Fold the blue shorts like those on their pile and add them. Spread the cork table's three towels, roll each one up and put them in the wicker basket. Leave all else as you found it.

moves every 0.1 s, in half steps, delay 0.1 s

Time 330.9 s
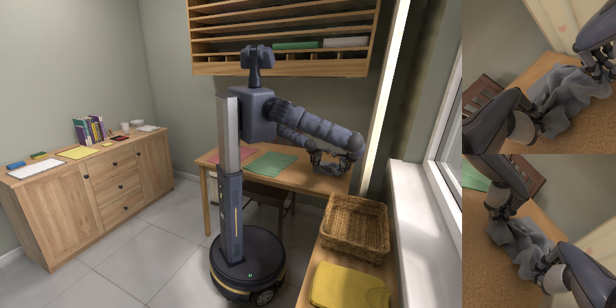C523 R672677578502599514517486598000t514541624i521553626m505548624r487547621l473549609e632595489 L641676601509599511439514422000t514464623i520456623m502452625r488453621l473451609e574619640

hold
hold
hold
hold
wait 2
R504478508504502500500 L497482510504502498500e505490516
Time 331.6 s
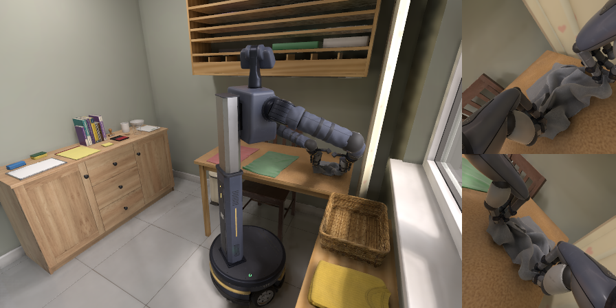C523 R672677578502599514517486598000t514541624i521553626m505548624r487547621l473549609e632595489 L641676601508599511439514422000t514464623i520456623m502452625r488453621l473451609e574619640

R507458516510502499500 L493466522508502494500e504484530
R509450520512502497500 L492460530510502492500
R507452520510502497500 L492460530510502494500
R507452522512502497500 L491460528510502494500
R509452520512502497500 L491460528508502494500
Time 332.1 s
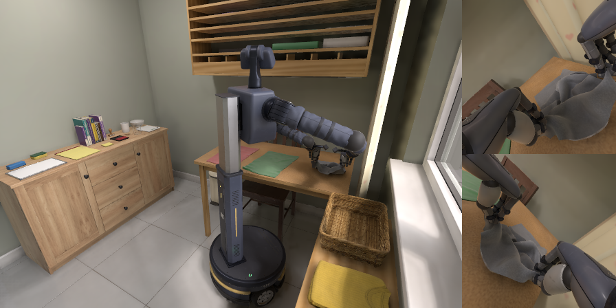C523 R674667582504598521519479596000t514541624i521553626m505547624r487547621l473549609e632592487 L640668607514598517439522424000t514463623i520456623m502452625r488453621l473451609e574615646

R509454518512502497500e504486496 L493460528510502494500
R509450520512502497500 L493460528510502494500
R505454520510502499500 L493462524508502494500
R503454520510502497500 L495460520508500494500e503478520
R503454518512502497500 L495460518510500494500
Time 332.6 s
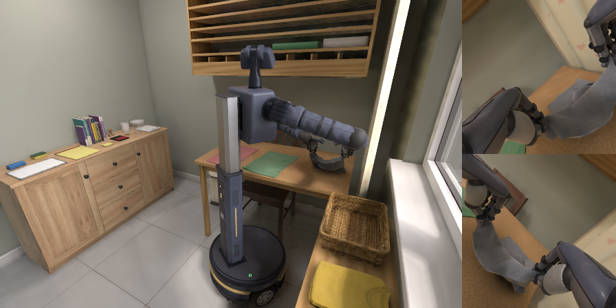C523 R676654588506595531520468593000t514541624i521553626m505547624r487547621l473549609e633589486 L638657614520595524439532427000t514463623i520456623m502452626r488453621l473451609e573611654

R503454518512502497500 L495458518510500492500
R505456518510502497500 L495460518508500494500
R503456518510502497500 L497458518508500494500
R503458518510500497500 L497460516508500494500e509472516
R503458516510500497500 L497462512508500494500e539414518
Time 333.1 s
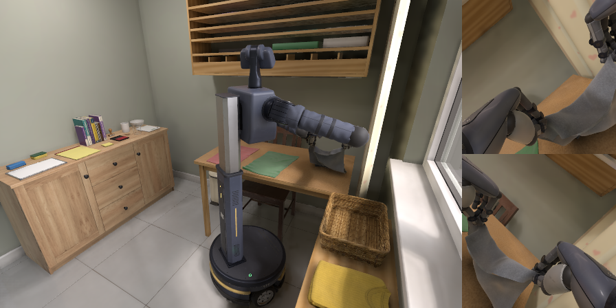C523 R677642593509591540521459589000t514541624i521553626m505547624r487547621l473549609e633587485 L638645620527591532441541430000t514463623i520456623m502452626r488453621l473451609e574606659

R503458518510502497500 L497462516508500494500e551378515
R505456518512502497500 L497458520508498494500e538388508
R503454518512502497500 L495458520508498494500e526408501
R503454518510502497500 L493458520510500494500e518418501
R503454518510502497500 L495458520510500496500e512430499
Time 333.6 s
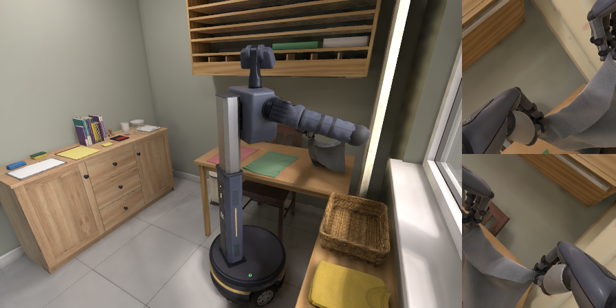C523 R678630599512586549521450584000t514541624i521553626m505548624r487547621l473549609e634585485 L637634624533586538445550434000t514463623i520456623m502452626r488453621l473451609e583581662

R503456518510500497500 L501458518508498496500e508436500
R505456518512500497500 L503456516508500494500e506442496
R505456518512500497500 L503456516508500494500e502444498
R503456518510500497500 L503456516508500494500e500446498
R503454520510502497500 L501458516508500494500e498450498
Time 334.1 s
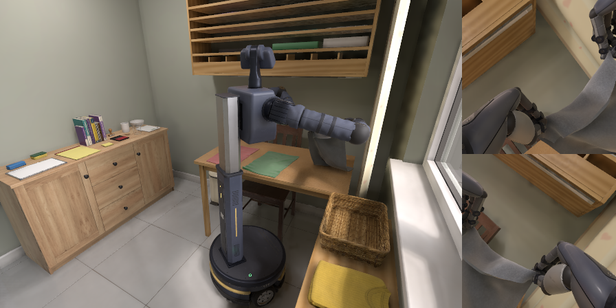C523 R680617604514581557520441578000t514541624i521553626m505548624r487547621l473549609e634584487 L637622630538581545448559438000t514463623i520456623m502452626r488453621l473451609e585564662

R503454520512502497500 L501458516510500494500e498452496
R503456518512500497500 L501458518510498494500e496454498
R505456516510500497500 L503456518508498494500e494456496
R507456516510502497500 L503456516508500494500e490460503
R505454518510502497500 L501456516508500494500e490462501
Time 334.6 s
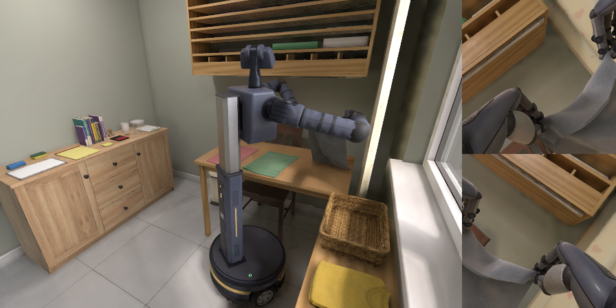C523 R681605609517575564519433572000t514541624i521553626m505547624r487547621l473549609e636583489 L638611635543575551452567443000t514463623i520456623m502452626r488453621l473451609e584551661

R503454520510500497500 L501458518510500494500e490462501
R505456522512500497500 L505458520510500494500e488466503
R509458524512502497500 L509458524508500492500e484470507
R511458525510502496500 L511458525508500492500
R511456525510502496500 L511458525508500494500
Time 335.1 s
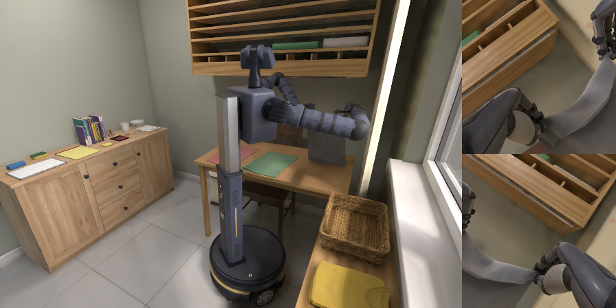C523 R683593615519567571518426565000t514541624i521553626m505547624r487547621l473549609e637582493 L639599640547567557457574448000t514463623i520456623m502451626r488453621l473451609e581541662

R511460525510502497500 L509458526508500494500
R511458525510502497500 L509458526508500494500
R511458523510500497500 L511458525508500494500e482472507
R511460523510500497500 L511458525508500492500e484474503
R514474531508500498500 L514472531506500494500
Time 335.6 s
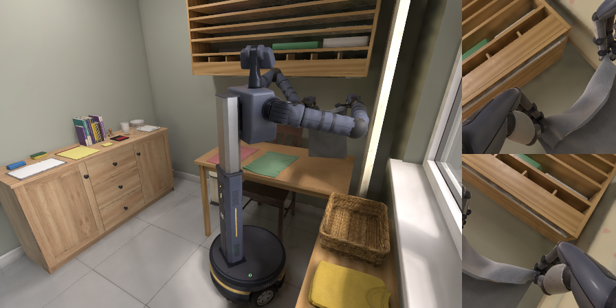C523 R686581622522560577517420558000t514542623i521553626m505547624r487547621l473549609e639582500 L642587647551560561461580454000t514463623i520456623m502451626r488453621l473451609e576534665

R518490539 L518490539e483504523
R520500543502502500500 L522498543502500500500e485510525
R522500545 L522502545e487508521
R522500543 L520502543e487504517
R522498541502500498500 L520500541e487504515
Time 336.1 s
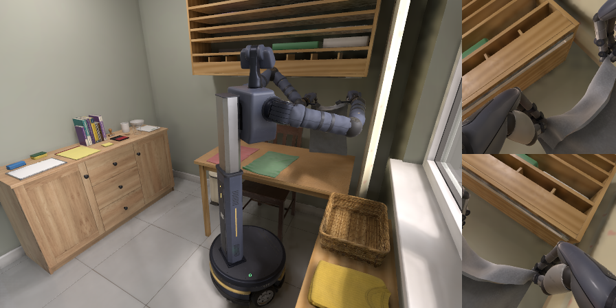C523 R691577632522557579516418555000t514542623i521553626m505547624r487547621l473549609e640585513 L648583658553557563463582456000t514463623i520456623m502451626r488453621l473451609e571534670

R522498541 L520498541502500498500e489504515
R522500541 L520498543e489504515
R520500543 L522500543e489514519
R520500541 L522500541e487524525
R513498527 L513500527e489520521
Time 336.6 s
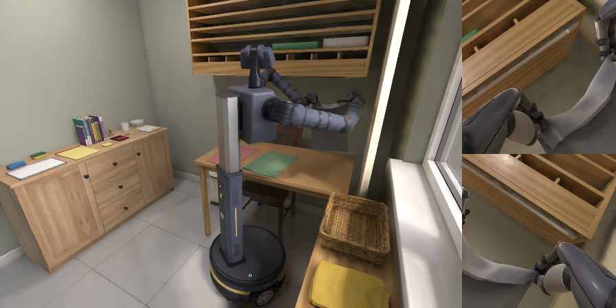C523 R698577644522556579516417554000t514542623i521553626m505547624r487547621l473549609e638586530 L654583669553556564464583457000t514463623i520456623m502451626r488453621l473451609e568535674

hold
hold
R500498496
L500498498
R500500502
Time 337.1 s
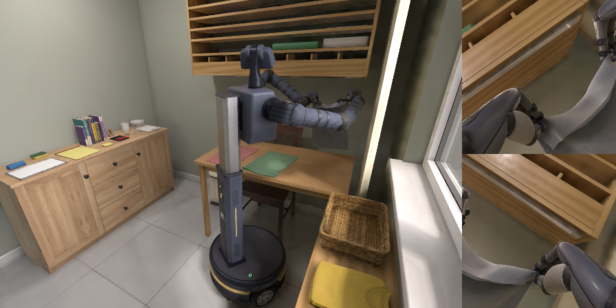C523 R699577647523556579516417554000t514542623i521553626m505547624r487547621l473549609e637585536 L655583673553556564464583457000t514463623i520456623m502451626r488453621l473451609e567538677

hold
hold
hold
hold
hold
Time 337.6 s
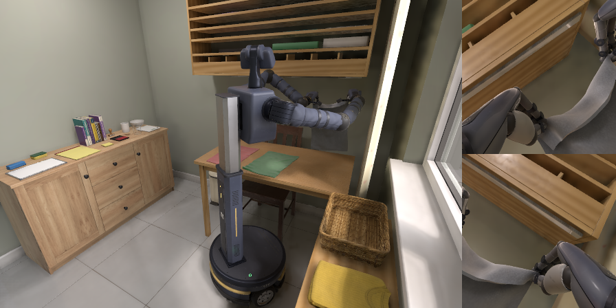C523 R699577648523556579516417554000t514542623i521553626m505547624r487547621l473549609e637585536 L656583673553556564464583457000t514463623i520456623m502451626r488453621l473451609e567538677

hold
hold
hold
hold
hold
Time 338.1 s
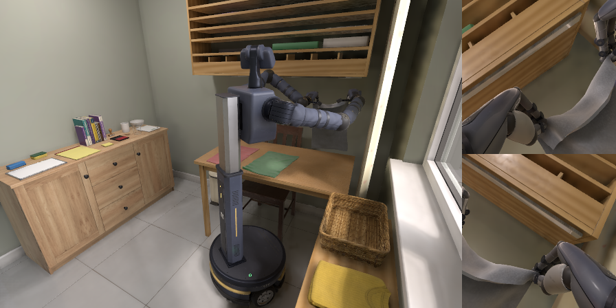C523 R699577648523556579516417554000t514542623i521553626m505547624r487547621l473549609e637585536 L656583673553556564464583457000t514463623i520456623m502451626r488453621l473451609e567538677

hold
hold
hold
hold
hold
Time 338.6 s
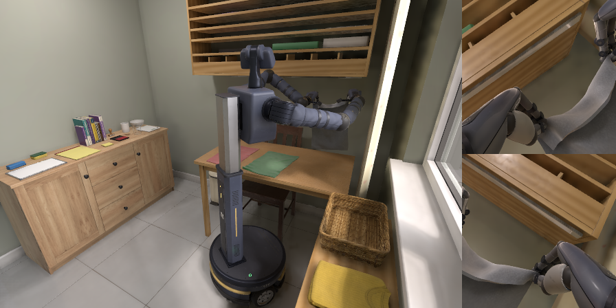C523 R699577647523556579516417554000t514542623i521553626m505547624r487547621l473549609e637585536 L656583673553556564464583457000t514463623i520456623m502451626r488453621l473451609e567538677

hold
hold
hold
hold
hold
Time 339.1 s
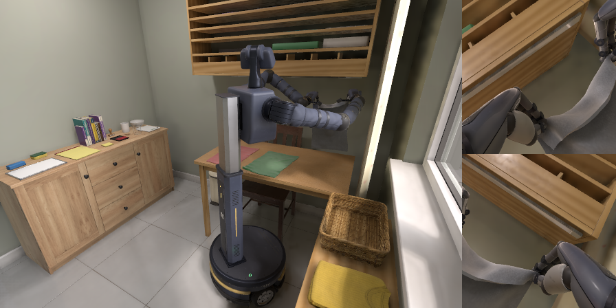C523 R699577647523556579516417554000t514542623i521553626m505547624r487547621l473549609e637585536 L656583673553556564464583457000t514463623i520456623m502451626r488453621l473451609e567538677

hold
hold
hold
hold
hold
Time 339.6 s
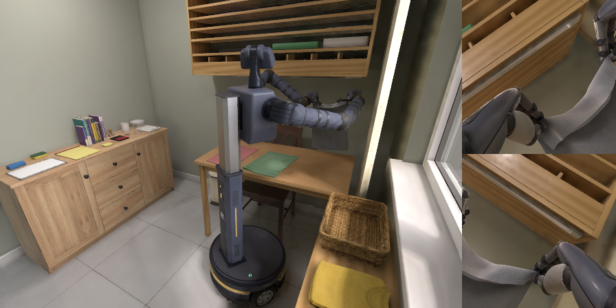C523 R699577647523556579516417554000t514542623i521553626m505547624r487547621l473549609e637585536 L656583673553556564464583457000t514463623i520456623m502451626r488453621l473451609e567538677

hold
hold
hold
hold
hold
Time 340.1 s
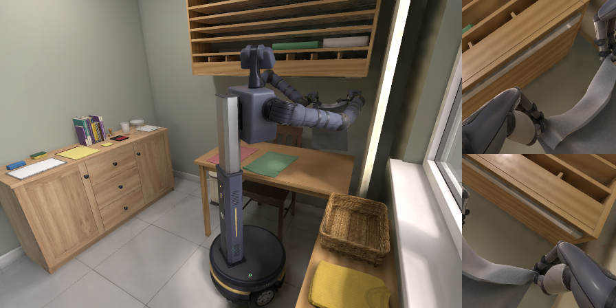C523 R699577647523556579516417554000t514542623i521553626m505547624r487547621l473549609e637585536 L656583673553556564464583457000t514463623i520456623m502451626r488453621l473451609e567538677

hold
hold
hold
hold
hold
hold
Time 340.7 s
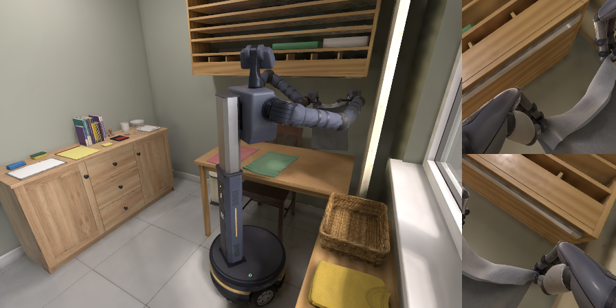C523 R699577647523556579516417554000t514542623i521553626m505547624r487547621l473549609e637585536 L656583673553556564464583457000t514463623i520456623m502451626r488453621l473451609e567538677

hold
Re493518512
Re489526521
Re487524519
Re487522519
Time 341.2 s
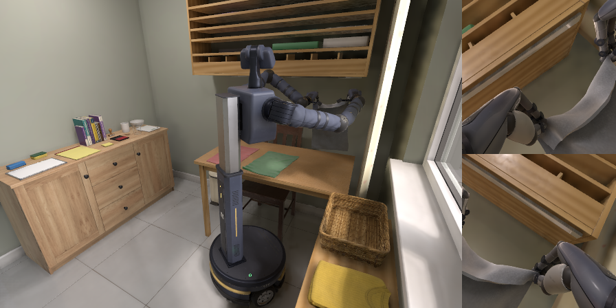C523 R699577647523556579516417554000t514542623i521553626m505547624r487547621l473549609e636588538 L656583673553556564464583457000t514463623i520456623m502451626r488453621l473451609e567538677

Re485522521
R500502500e485520523 L498502500
R500520502e485522519 L494522504e499526512
R498544502e486526509 L490544506e499546520
R491552486496500502500 L484550493496500504500e505540512
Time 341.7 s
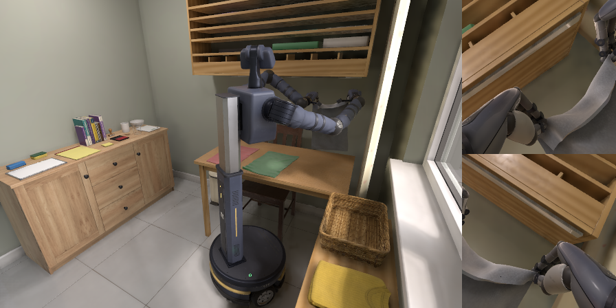C523 R699579647523556579516417554000t514542623i521553626m505547624r487547621l473549609e632594544 L655585673553556564464583457000t514463623i520456623m502451626r488453621l473451609e567540678

R480548467490500504500 L478546469490500506500e510520499
R474544451486500505500 L476540453488500509500
R471542449484500505500 L473538449489500511500
R472544453484500505500e497530446 L474540453489500511500
R472544459484498505500 L476542459487500511500
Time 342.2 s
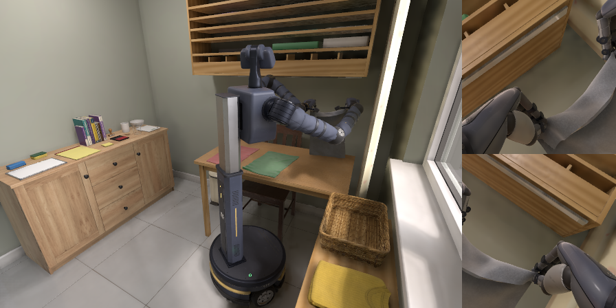C523 R694592639521564574518423562000t514542623i521553626m505547624r487547621l473549609e632602531 L649598665549564559459577451000t514463623i520456623m502451626r488453621l473451609e569548678

R474544459484498505500 L476544461487500511500
R474544455484500505500 L476542457489500511500e517516487
R474544453484500505500 L474540455489500511500e517510485
R474544453484498505500 L474538453489500511500e521508479
R474544455484498505500 L476540457487500511500e519516481
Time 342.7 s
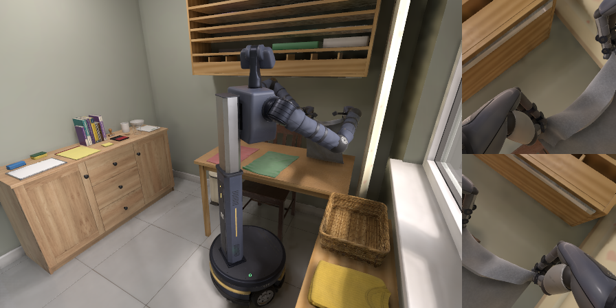C523 R687605627518575563521434572000t514541623i521553626m505547624r487547621l473549609e630608517 L642610653543575551452566443000t514463623i520456623m502451626r488453621l473451609e573552675

R474544457484500505500 L476544459487500511500
R474544457484500505500 L474542457487500511500
R472544457486500505500 L476540455489500511500
R474544455486500505500 L476540457489500511500
R474546455484498505500 L476542457489500511500e515528483
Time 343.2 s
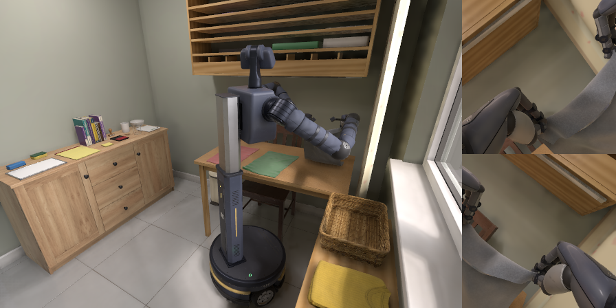C523 R680618614515584552524446581000t514541623i521553626m505547624r487547621l473549609e627611505 L635622641535584541446554436000t514463623i520456623m502452626r488453621l473451609e578559671

R474544457484498505500 L476542457487500511500e515526481
R474546457484500505500 L476542457487500511500e515530479
R474544455484500505500 L474542457489500511500
R474544455484500505500 L474542457489500511500
R474544457484500505500 L476542457487500511500
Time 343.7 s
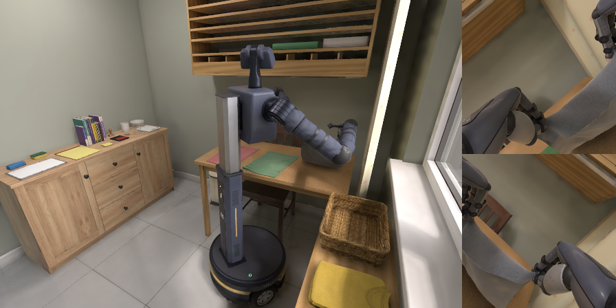C523 R672630601511591539526459588000t514541623i521553626m505547624r487547621l473549609e624613494 L628634629526591531441541430000t514463623i520456623m502452626r488453621l473451609e582567667

R474546457484500505500 L476542457487500511500
R474546457484500505500 L476542457489500511500
R474544457484500505500 L476542457489500511500e509530480
R474546455484500505500 L476542457486500509500e507530480
R474546455484498505500 L476542457486500509500
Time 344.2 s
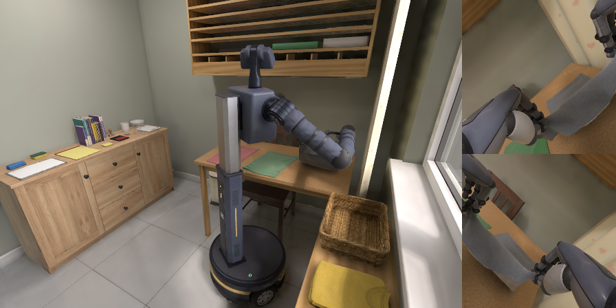C523 R665643589507596526527473592000t514541623i521553626m505547624r487547621l473549609e619613484 L621645617517596521438527426000t514463623i520456623m502452626r488453621l473451609e584577662

R472546457484498505500 L476542457489500511500
R474544457484500505500 L476542457489500511500
R474546457484500505500 L476542457487500511500
R474546455484500505500 L476542457487500511500
R474546457484500505500 L474542457489500511500e501530478
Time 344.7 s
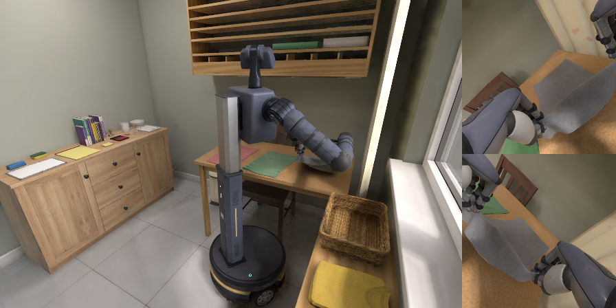C523 R658656576503599512528488595000t514541623i521553626m505547624r487547621l473549609e615612477 L614657604507599509436512424000t514463623i520456623m502452626r488453621l473451609e585588656

R476544457484500505500 L474542457489500511500e495538480
R474546457484500505500 L476542457486500509500e489546483
R472546455484500505500 L476544459486500509500
R472546457484500505500 L476542459489500511500
R476544459484500503500 L476540459489500511500
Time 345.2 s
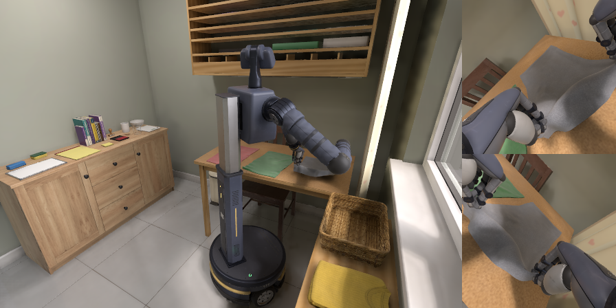C523 R650669564499600497528503596000t514542623i521553626m505547624r487547621l473549609e611611471 L607669592498600497436497423000t514463623i520456623m502452626r488453621l473451609e583598650

R485536473486500503500 L485534473486500509500
R493526488486500505500 L496526492488500509500
R500522502486500505500 L504522506490500508500
R503522510490500503500 L507522512492500506500
R504522510 L507522516e495500512
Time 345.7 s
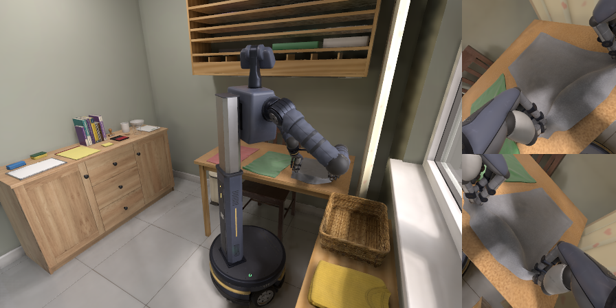C523 R647678557495599484527517595000t514542623i521553626m505547624r487547621l473549609e611613471 L604678586489599487437483424000t514463623i520456623m502452626r488453621l473451609e581604649

R504522508502500498500 L509522520502500498500e498498508
R504520510508500498500 L511520519506500494500
R506520510512500497500 L511520519508500492500
R506516510514500495500 L509516516510500492500
R504510506514500495500 L507510512512500491500
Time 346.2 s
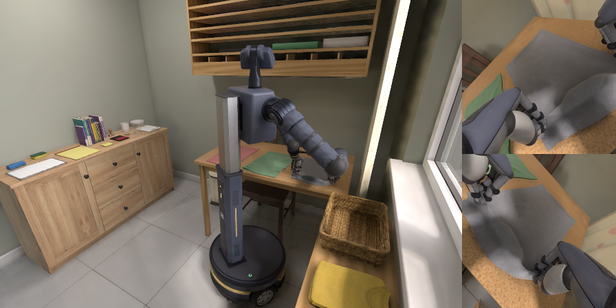C523 R648684560496599487527514595000t514542623i521553626m505547624r487547621l473549609e610616474 L607684591491599489437486424000t514463623i520456623m502452626r488453621l473451609e579605651

hold
R500502498
hold
hold
hold
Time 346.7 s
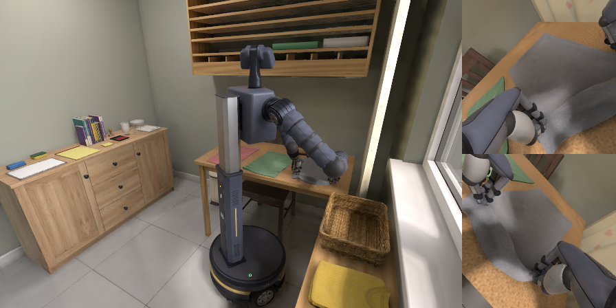C523 R649685561498600493528507596000t514542623i521553626m505547624r487547621l473549609e609616473 L608685593495600494436492423000t514463623i520456623m502452626r488453621l473451609e580606650

hold
hold
R500502502
hold
hold
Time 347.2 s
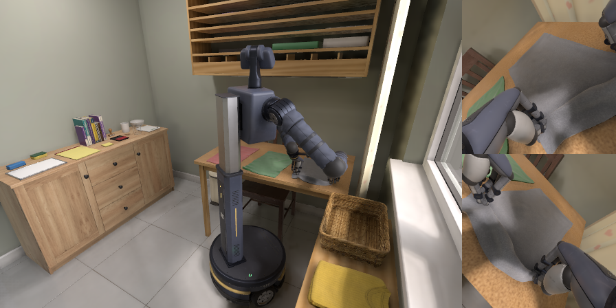C523 R649685561498600493528507596000t514542623i521553626m505547624r487547621l473549609e609617473 L608685593495600494436492423000t514463623i520456623m502452626r488453621l473451609e580606650

hold
L496500498504500496500t504477490i499510494m503508495r500498501l499498500
L492498494506500494500t503491496i501496500m502496498r499489502l498490501
L490496493508500496500t501510501i501478503m501485500r499480502l498478501
L494496494508500496500t500520502i500472502m501478499r500480500l500476500
L496498494508500494500t500521503i500476501m501480500r501488499l501486499
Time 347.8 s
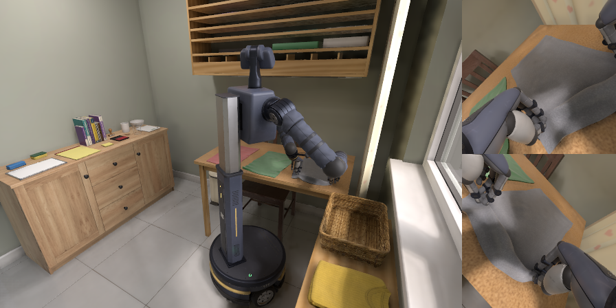C523 R649685561498600493528507596000t514542623i521553626m505547624r487547621l473549609e609617473 L606684592498600498436497423000t515461622i521449624m503445625r487442623l471441611e580607648

L494498494508500494500t500511501i499482499m501484499r501492499l502493499
L494498494508500494500i499488498m501490498r500494499l501496499
L496498496506500494500m501494499
L496498494506500494500m500498500
L494498494508500496500i499499500m500501500
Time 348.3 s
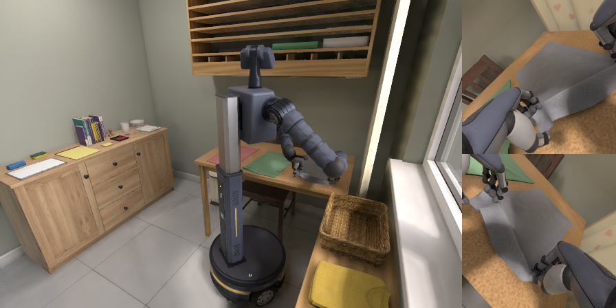C523 R649685561498600493528507596000t514542623i521553626m505547624r487547621l473549609e609617473 L605684591504600505436506423046t515481624i521420624m505420624r487426621l472424609e581608643

L494498494508500496500i499501501m500503500e493518486
L496498494508500494500i499502501m500504500
L494498494508500494500i500503502m500505501e489520489
L496498496508500494500i500503501m500505501
L496506500510500492500e487522487
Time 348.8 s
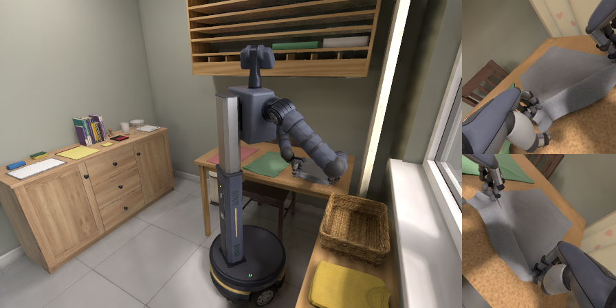C523 R649685561498600493528507596000t514542623i521553626m505547624r487547621l473549609e609617473 L604683590510599512436515424044t515481624i520422625m504422625r487425621l472423609e580612640

L498512502511500489500i500502500m500503500
L496514500513500489500m500503500
R500500498502500500500 L496508498513500489500
R496502490506500498500 L494504490508500492500e507500472
R491502482510500496500 L491500486e515488471
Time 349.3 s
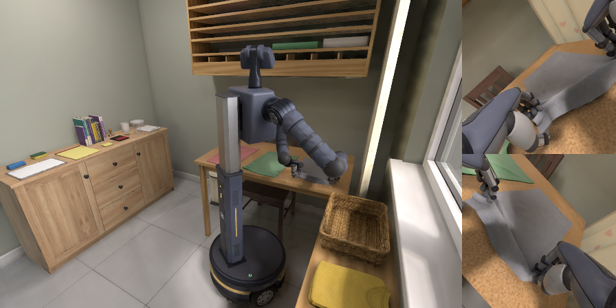C523 R649685561498600494528507596000t514542623i521553626m505547624r487547621l473549609e608616473 L604685590518596522438529427040t515481624i521426625m504426626r487425621l472423609e578617634

R487504481514500495500 L487500483e517484473
R487504479514500497500 L487500483m500500499e515486473
R487502477514500497500 L487500483e513488473
R489502479514500495500 L487500483m500499500e511490473
R487504479512500495500 L487500483e509492474
